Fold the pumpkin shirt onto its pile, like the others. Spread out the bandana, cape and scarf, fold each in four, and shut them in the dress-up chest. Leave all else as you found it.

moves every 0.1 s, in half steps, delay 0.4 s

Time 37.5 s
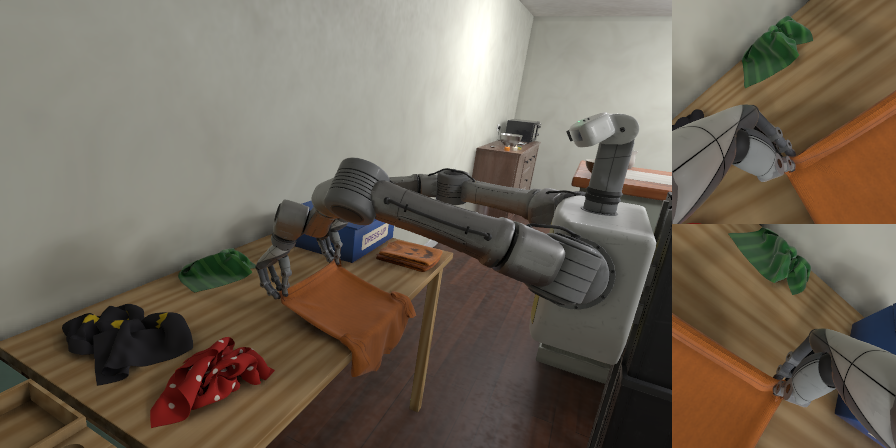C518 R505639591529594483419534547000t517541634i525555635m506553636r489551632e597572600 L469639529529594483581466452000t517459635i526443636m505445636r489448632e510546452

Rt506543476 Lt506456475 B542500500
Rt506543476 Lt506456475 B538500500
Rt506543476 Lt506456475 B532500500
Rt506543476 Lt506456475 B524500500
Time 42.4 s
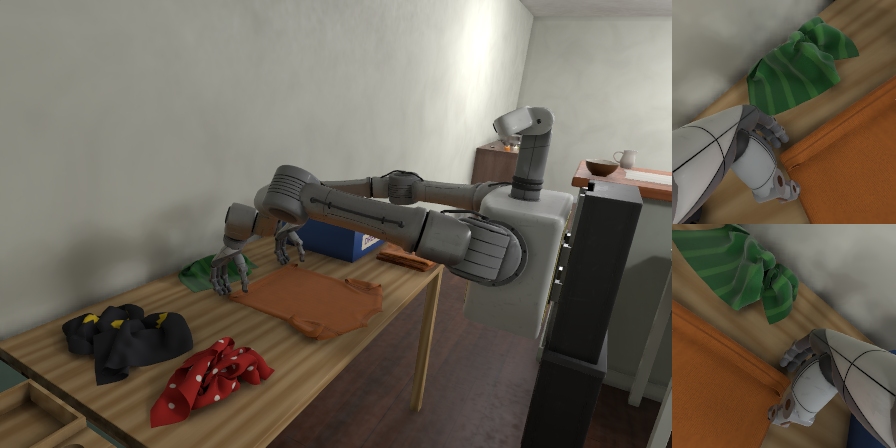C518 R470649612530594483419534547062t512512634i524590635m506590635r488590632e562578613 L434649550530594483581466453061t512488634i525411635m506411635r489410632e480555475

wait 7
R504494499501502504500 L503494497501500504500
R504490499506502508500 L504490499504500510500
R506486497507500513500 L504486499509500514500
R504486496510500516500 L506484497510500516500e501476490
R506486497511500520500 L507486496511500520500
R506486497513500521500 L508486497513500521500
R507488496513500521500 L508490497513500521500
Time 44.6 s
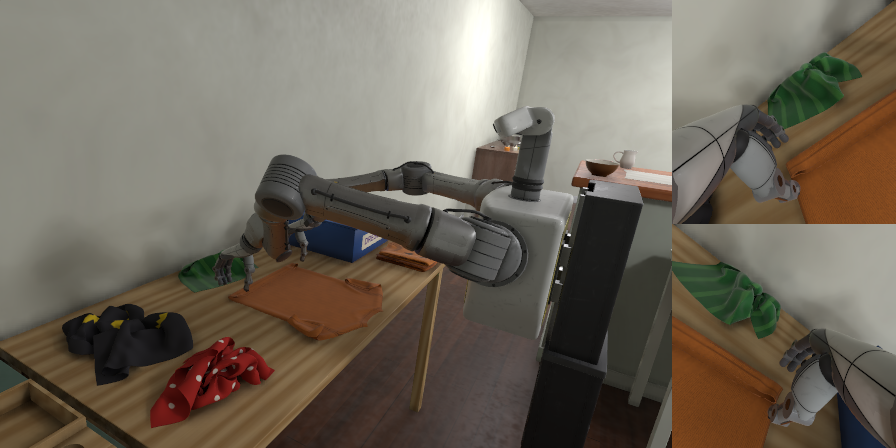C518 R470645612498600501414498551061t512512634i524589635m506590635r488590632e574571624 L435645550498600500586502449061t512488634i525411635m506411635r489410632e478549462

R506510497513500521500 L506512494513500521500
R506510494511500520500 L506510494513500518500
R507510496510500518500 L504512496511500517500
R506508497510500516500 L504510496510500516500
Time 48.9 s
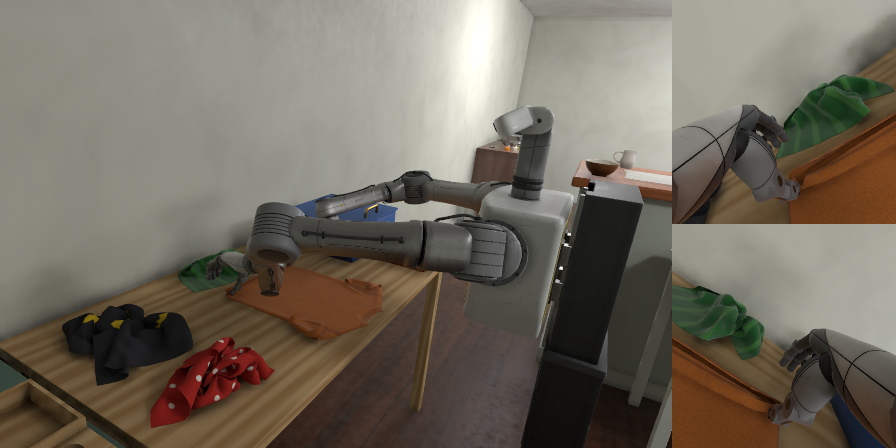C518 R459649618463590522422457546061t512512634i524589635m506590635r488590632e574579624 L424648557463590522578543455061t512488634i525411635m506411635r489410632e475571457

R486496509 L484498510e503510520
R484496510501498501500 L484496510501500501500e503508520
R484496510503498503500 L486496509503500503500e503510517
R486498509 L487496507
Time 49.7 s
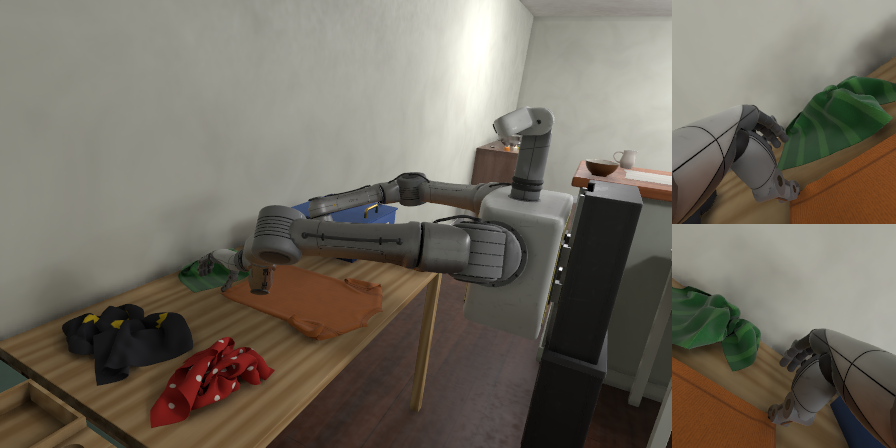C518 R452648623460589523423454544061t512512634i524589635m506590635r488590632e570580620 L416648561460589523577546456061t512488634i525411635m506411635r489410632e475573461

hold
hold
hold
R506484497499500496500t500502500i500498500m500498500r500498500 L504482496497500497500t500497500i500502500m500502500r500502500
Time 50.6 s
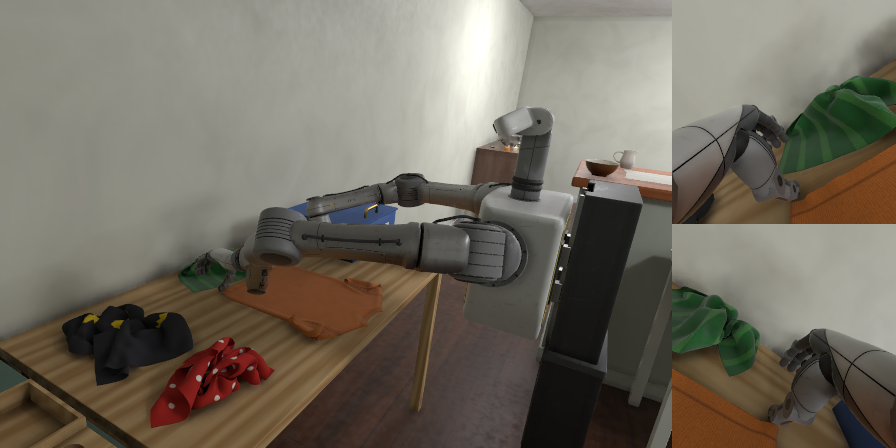C518 R449648624460589523423454544061t512512634i524589635m506589635r488590632e569580619 L414647562461589523577546456060t512487634i525411635m506411635r489411632e476574462

R534428480489500480500t500502500i500498500m500499500r500496500 L525430477487500482500m500504500
R537434477490500482500t501513498i500494499m500496499 L528432477489500483500t500501500i500499500m501500500
R541436476490500482500t500501500i500499500m500499500 L531436474490500484500t500493499i500503499m500502499
R541438473490500484500t500505499i500497500m500498500 L532440473491500486500t500500501i500500501m500501500
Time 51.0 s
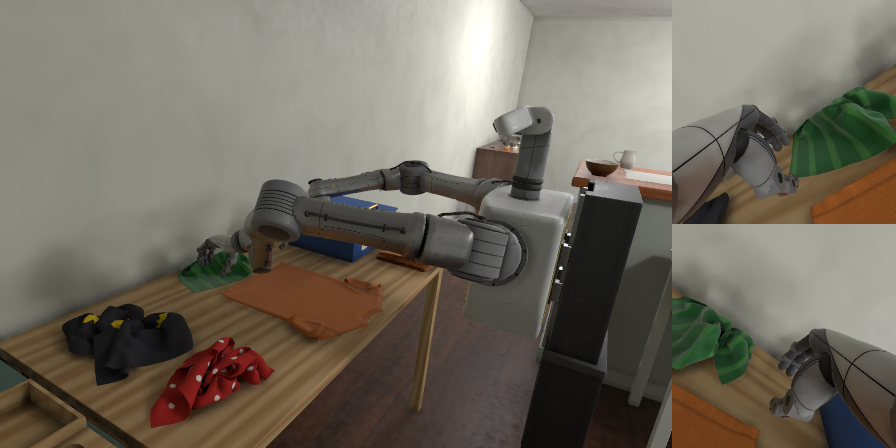C518 R454635622470594518419465547042t514522634i524581635m506579635r488582632e571568621 L418635559470594518581535453045t514480634i525419635m506418635r489418632e476557460

R544440473490500484500t499495501i500502501m500501501 L531440472491500486500t500498500i500500501e524430496
R547442470490498484500 L532442473490500487500t500491499i499505500m500503500
R549444470491500483500 L534442472491500489500t500499500i500501500m500499500e520452483
R552444470491500483500 L538446470493500487500t500502500m500499500e514466477
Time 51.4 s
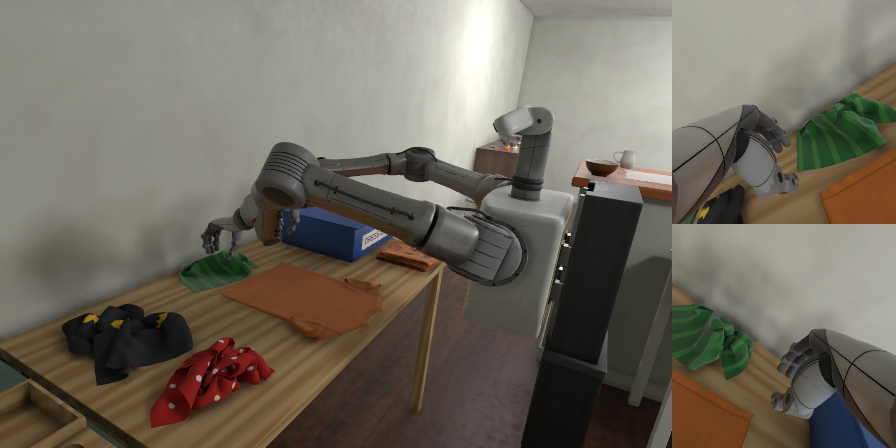C518 R462622617482598511416479550031t515529633i524576635m506576635r488578632e575558623 L423622554481598511584522451040t514478634i525421635m507421635r489421632e479540457

R552446464490500484500t500499500 L537448469491500486500e518462479
R555448464490500484500 L538448467490500487500
R558450464491500483500 L539450469490500487500i500499500
R561452462491500483500 L542452469491500486500
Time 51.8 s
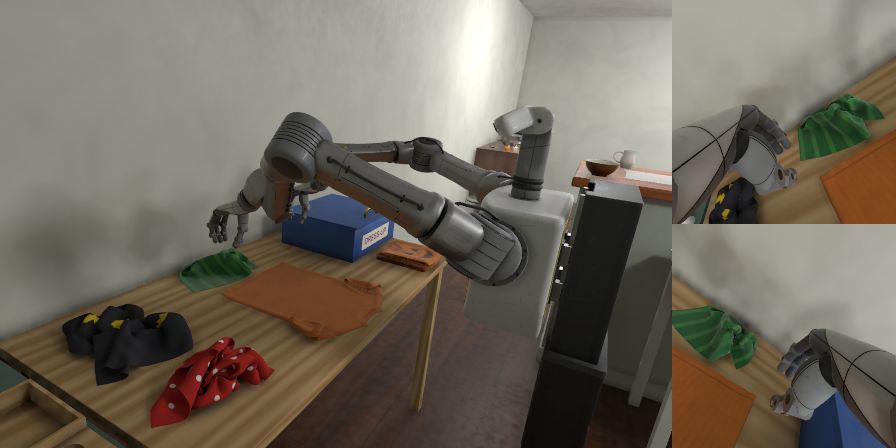C518 R471610612492600505414491551037t514525634i524577636m506577636r488578632e579550625 L430610548490599506586512450030t515471633i524425635m506424635r489421632e484527453

R562454457490500484500 L542454466491500486500
R565458457490500484500 L544458464490500487500
R566460456490500482500 L545460463490500487500e521470482
R570462454490500482500 L545462463493500487500e521472482
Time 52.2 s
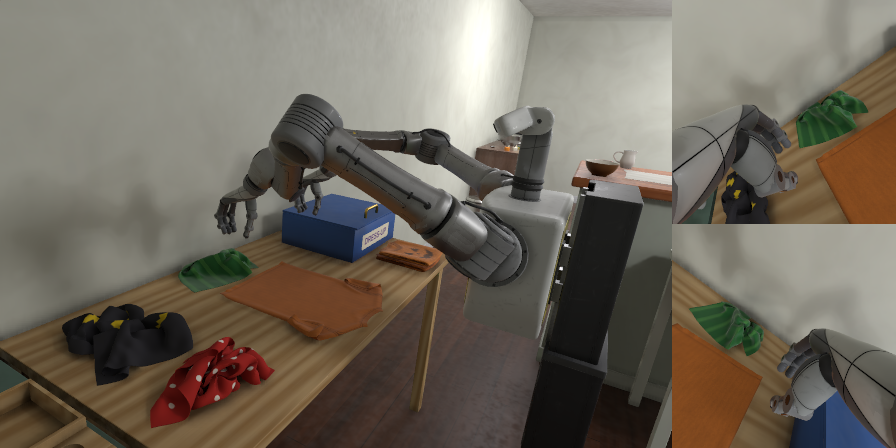C518 R483600605503600499414503551038t514524634i524578636m506577636r488578632e584543626 L438600541499600500586501450037t514476634i525423636m507422635r489421632e488518447

R573466452490500484500 L546464462493500487500e517478477
R573468452490500484500 L548468460490500487500
R569474453491500483500 L546474464490500487500
R563478456493500484500 L542478469491500489500
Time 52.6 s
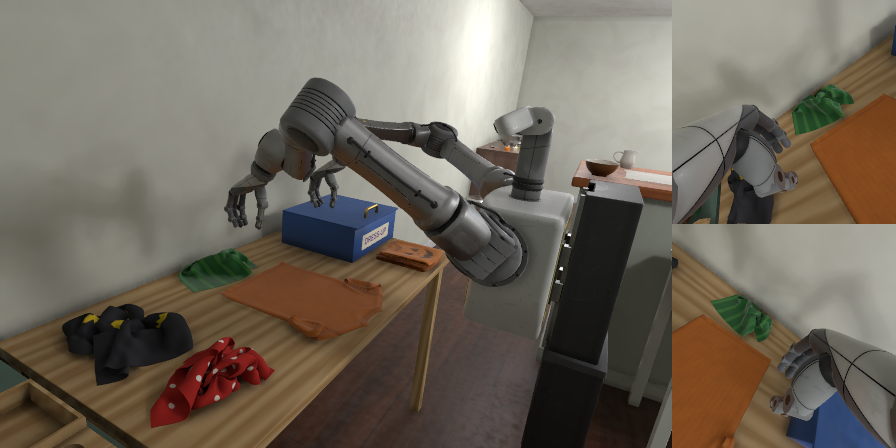C518 R497591596513599492415515550038t514524634i524578636m506577636r488578632e590537627 L448591534508600495586490450038t514476634i525422636m507422635r489421632e493511441

R552484464494500489500 L532484473494500492500
R541490473494500492500 L527488479496500493500
R525494483 L515494487
hold
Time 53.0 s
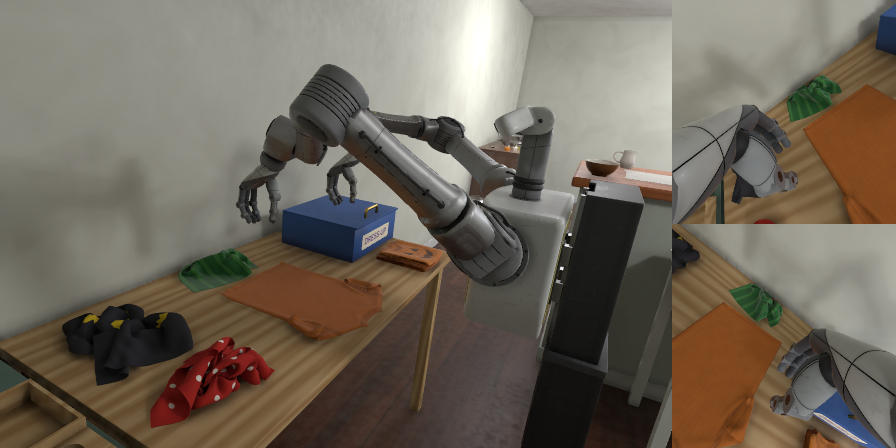C518 R512585586524596486417527549038t514524634i524578636m506577636r488578632e594533628 L458585526517598490585480450038t514476634i525422636m507422635r489421632e497506434

hold
hold
R497504483 L492502506
R493508462503500503500 L482506513501500501500
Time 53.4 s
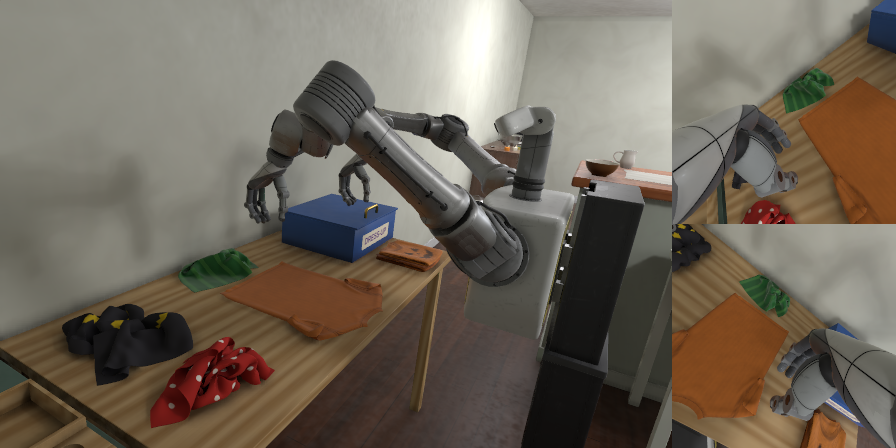C518 R521582580529594483419533548038t514524634i524578636m506577636r488578632e597532628 L464582521522597487584475451038t514476634i525422636m507422635r489421632e499505430

R487514445503498506500 L470514521501500504500e489508531
R481518434504498507500 L461518526503500506500e486512537
R480524424504500507500e443492466 L458524531504500507500e482518541
R480530418506500508500 L455528534504500507500e479524541
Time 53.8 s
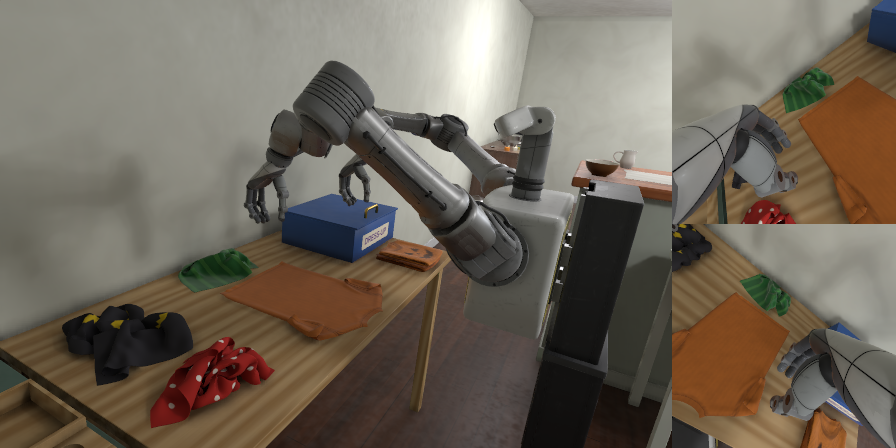C518 R520583579529594483419534548038t514524634i524578636m506577636r488578632e596532628 L463582522522597487584474451038t514476634i525422636m507422635r489421632e498506431

R478534417504500510500 L456532533506500508500e479526541
R478534419504500510500 L458536531506500508500
R481538425504500510500 L459538530506500508500
R481540428504500510500 L462540530504500507500
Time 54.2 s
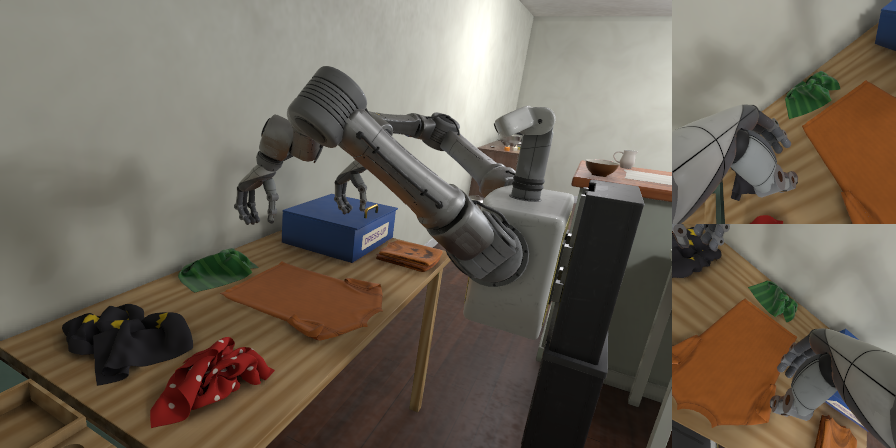C518 R516587566526596486418529548038t514524634i524578636m506577636r488578632e586530622 L455587527519597488584478451038t514476634i525422636m507422635r489421632e496508438

R481542431504500510500 L466544528504500507500
R481544434504500510500 L468546527506500508500
R483548435504500510500 L470548524506500508500e483532534
R484548439504500510500 L476550524506500508500
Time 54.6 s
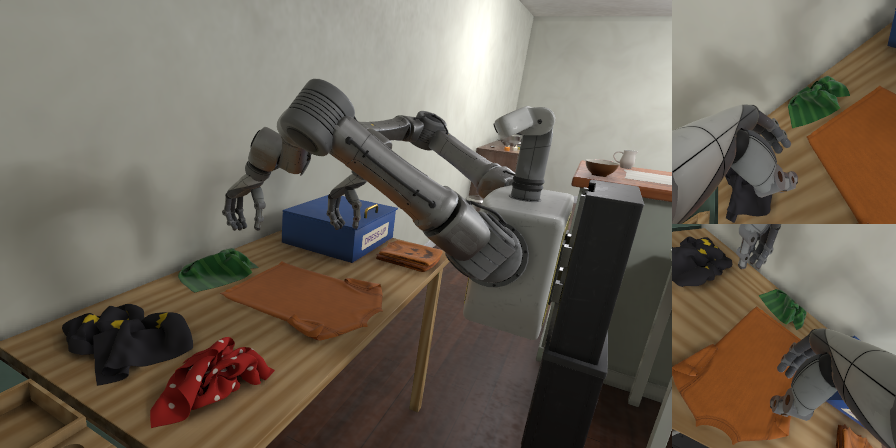C518 R511595549519598489416522549038t514524634i524578636m506577636r488578632e573530613 L445594534514599491585483450038t514476634i525422636m507422635r489421632e491513445

R483550444504498510500 L479552521506500508500
R483552446504500510500 L482552521506500508500
R483552449504500510500 L483554520504500507500
R484554453504500510500 L487556516504500507500
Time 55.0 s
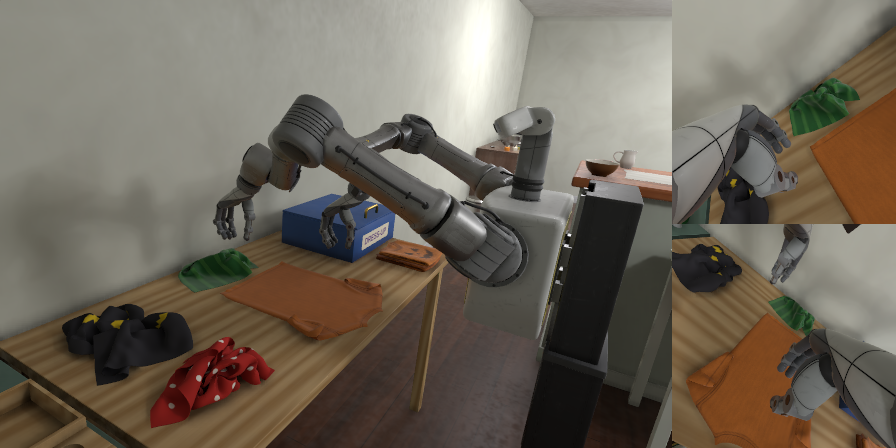C518 R507605535513599493415515550038t514524634i524578636m506577636r488578632e561533602 L437604540510599494586488450038t514476634i525422636m507422635r489421632e488520452

R484556456504500510500 L490558513504500507500e485544518
R484556459506500508500 L493558513504500507500e485546518
R484558462504500507500 L496560513506500506500e485550518
R484560465 L500562511
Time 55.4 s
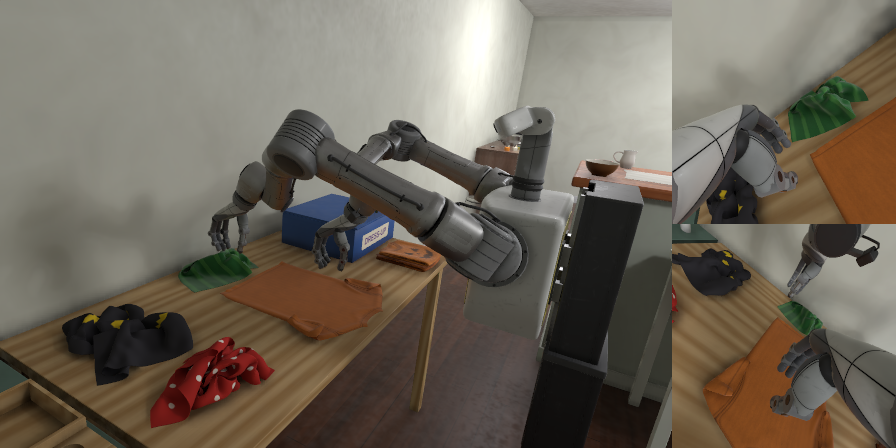C518 R502616524507600496414508550038t514524634i524578636m506577636r488578632e550537590 L432615545505600496586494449038t514476634i525422636m507422635r489421632e484527457

R486566469 L500570508
R486570472 L499572510
R490570476 L500572508
R491562480 L501566507e493552521
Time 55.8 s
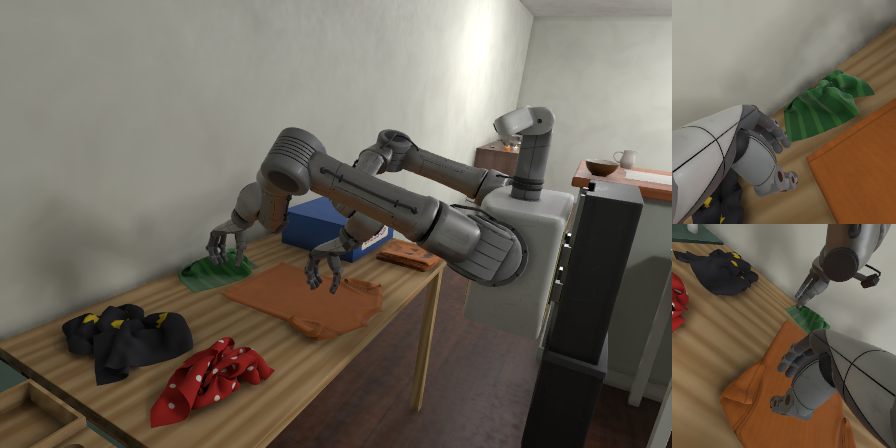C518 R498628515502600500414501550038t514524634i524578636m506577636r488578632e543544579 L430628548501600499586499449038t514476634i525422636m507422635r489421632e481536460

R494552486 L504554504e494546520
R497538489 L506538503
R500520494 L504520501
hold
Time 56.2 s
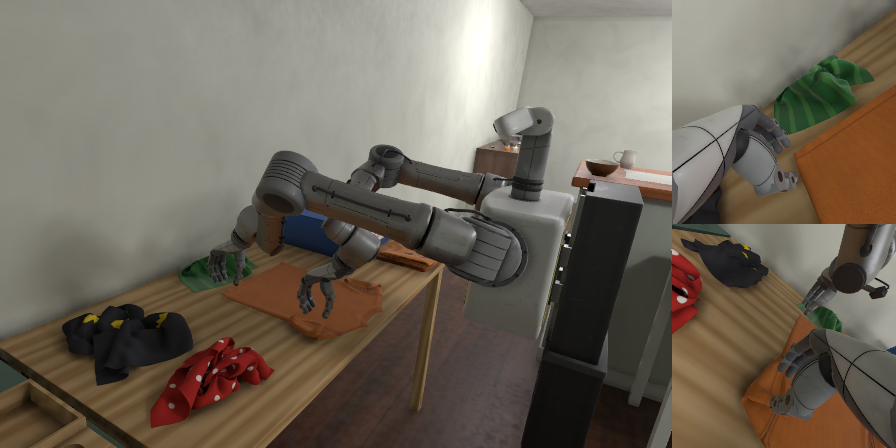C518 R494643508501600500414501550038t514524634i524578636m506577636r488578632e538555571 L429643550501600500586499449038t514476634i525422636m507422635r489421632e478548463

hold
hold
hold
hold
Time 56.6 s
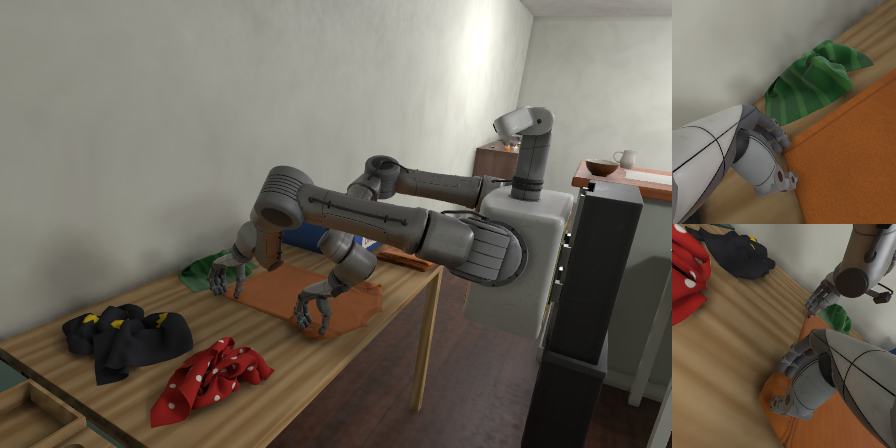C518 R493652506501600500414501550038t514524634i524578636m506577636r488578632e536561567 L429653550501600500586499449038t514476634i525422636m507422635r489421632e477554465

hold
R503498503
hold
hold
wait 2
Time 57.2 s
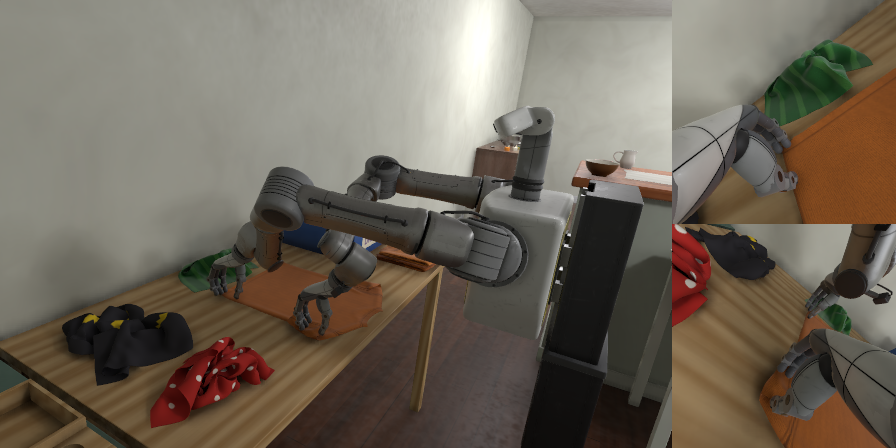C518 R493652506501600500414501550038t514524634i524578636m506577636r488578632e537561567 L429653550501600500586500449038t514476634i525422636m507422635r489421632e477555465

R503500500 L504500501
R503502500
L503500500
hold
R503500500 L503500500
R503502500 L503500500
Ri501500500 L503500500
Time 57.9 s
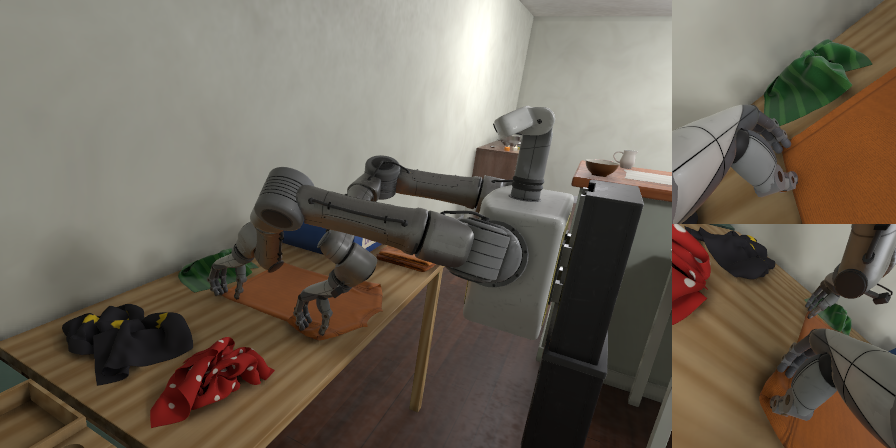C518 R493652506501600500414501550038t514524634i524578636m506577636r488578632e537561567 L429653550501600500586500449038t514476634i525422636m507422635r489421632e477555465

L503500500
hold
hold
Rt501504500i500496500m500496500r500496500 L503500500t500498500i500504500m500503500r500504500
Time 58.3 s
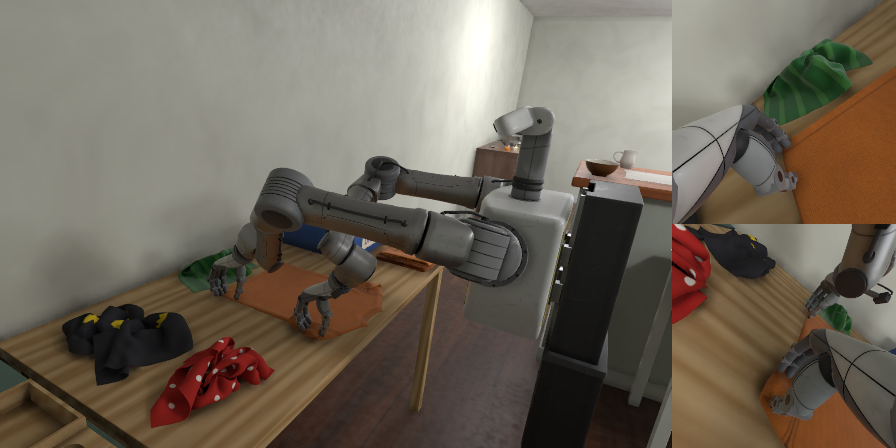C518 R493653506501600500414501550038t514524634i524578636m506577636r488578632e536562567 L429653550501600500586500449038t514476634i525422636m507422635r489421632e477555465

R503500500t501505500i500494500m500494500r500495500 Lt501496500i500505500m500505500r500506500
R503502500i500494500r500494500 L503502500i500506500r500506500
Rt501504500i500494500m500494500r500494500 Lt500497500i500506500m500505500r500506500
R501502501t501504500i500494500m500494500r500494500 Lt500497501i500506500m500505501r500506500
Ri500494500m500494500r500494500 L504504499i500506499m500505500r500506500
Rt501504500i500493499m500494499r500494500 Lt501496500i500506500m500505500r500506500
